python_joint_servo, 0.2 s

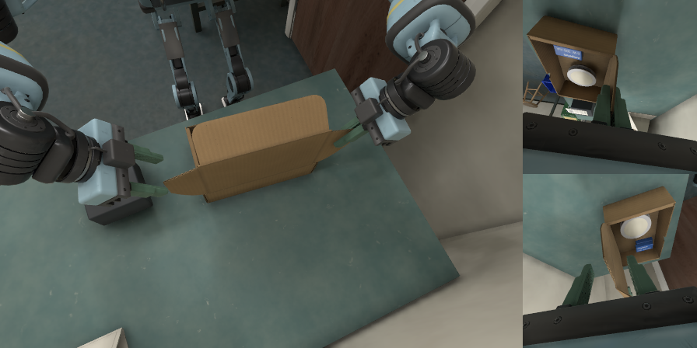R joints 144 28 -103 49 -44 85 -64, 673 -187 235, 5 55 -83, -100 8 -1, 50. L joints 134 24 -89 45 -57 87 -66, 682 162 181, 0 -54 -84, 100 0 0, 2. Torso joints 310. Base. Camera 883 -95 738, -30 14 -94, 31 95 5
right.servo_j([2.517, 0.485, -1.793, 0.857, -0.771, 1.475, -1.109])
right.gripper.move(0.050)
left.servo_j([2.331, 0.415, -1.553, 0.791, -0.995, 1.526, -1.156])
left.gripper.move(0.002)
torso.move(0.310)
base.move(0.000, 0.000, 0.000)

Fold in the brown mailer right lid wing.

right.servo_j([2.453, 0.444, -1.783, 0.836, -0.781, 1.452, -1.161])
right.gripper.move(0.024)
left.servo_j([2.329, 0.413, -1.552, 0.787, -0.994, 1.529, -1.159])
left.gripper.move(0.000)
